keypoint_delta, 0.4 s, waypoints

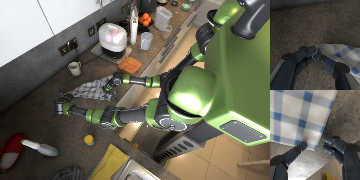R -121 974 547, 1 100 -1, 96 0 27, 32, tips 0 -25 146, 12 24 147, -12 24 147. L -468 942 494, -61 69 39, 65 15 75, 0, tips 0 4 145, 12 -6 147, -12 -3 146. Base. Camera 1903, 7 84 54, 100 -9 0

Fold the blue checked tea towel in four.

R500505500504500501495500498t500500500i500500499m500500500 L500500500t500472482i500524487m500520488 B500500500
